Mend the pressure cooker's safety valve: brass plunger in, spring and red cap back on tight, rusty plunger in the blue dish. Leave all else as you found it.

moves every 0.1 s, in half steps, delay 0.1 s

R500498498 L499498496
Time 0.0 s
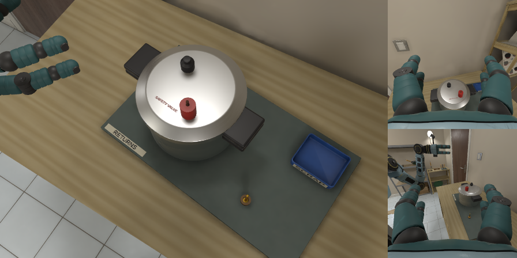C566 R536594223436507576577504564112t519434631i519566631m481566631r481434631e528637140 L451574317575507565566498425112t519566631i519434631m481434631r481566631e392641261

B502501505
B509502518
L498500500 B517505535
R501502504 B525507550
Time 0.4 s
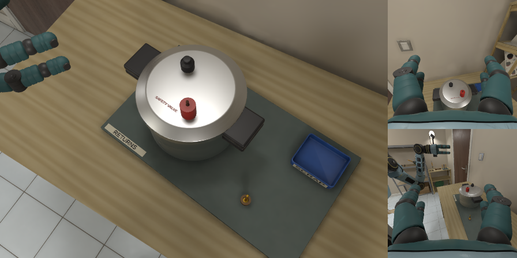C566 R535593230432507573573504568112t519434631i519566631m481566631r481434631e531637148 L444573319572507569570498428112t519566631i519434631m481434631r481566631e389641262

B530509561
B532510566
B531510565
B528508558
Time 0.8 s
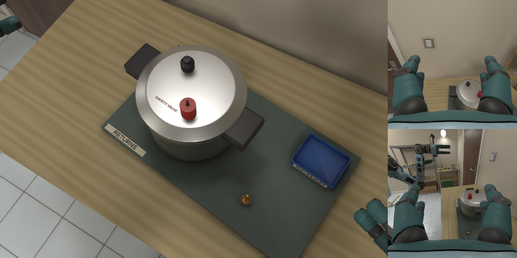C566 R529594262419507559559505580112t519434631i519566631m481566631r481434631e540637179 L423574333558508581582498442112t519566631i519434631m481434631r481566631e379641264

B523507547
B515505532
B507502515
hold
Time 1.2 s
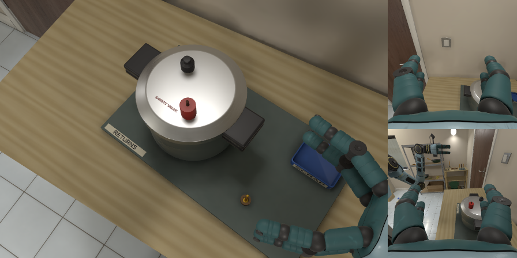C566 R521594278414507550551504586112t519434631i519566631m481566631r481434631e542637196 L409574338549507587587498451112t519566631i519434631m481434631r481566631e373641264

hold
hold
hold
hold
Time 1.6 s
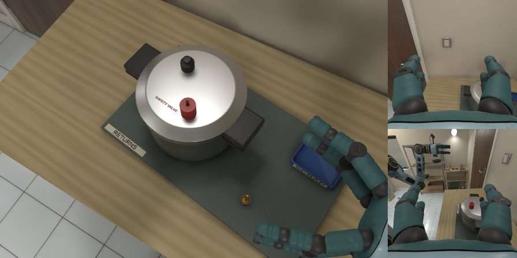C566 R522593277414507551551504586112t519434631i519566631m481566631r481434631e542637196 L409574336549507587587498451112t519566631i519434631m481434631r481566631e373641264

hold
hold
hold
hold
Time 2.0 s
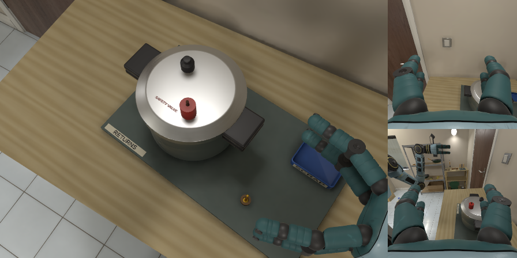C566 R522593277414507551551504586112t519434631i519566631m481566631r481434631e542637196 L409574337549507587587498451112t519566631i519434631m481434631r481566631e373641264

hold
hold
L504500496498502504500t500489500i500511500m500511500r500489500
L511500495493506507500t500488500i500512500m500512500r500488500
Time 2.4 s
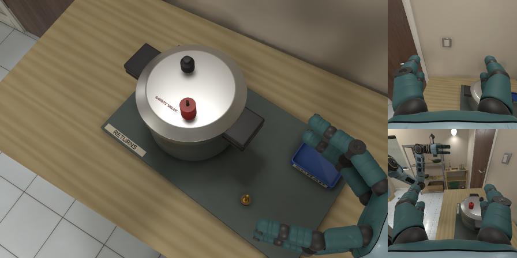C566 R522593277414507551551504586112t519434631i519566631m481566631r481434631e542637196 L410574337549508587587498451111t519563631i519436631m481436631r481564631e373641264

L521500494487512513500t500489500i500511500m500511500r500489500
L529502495480518518500t500489500i500511500m500511500r500489500
L535502495476522522500t500489500i500511500m500511500r500489500
L539504494473524526500t500489500i500511500m500511500r500489500
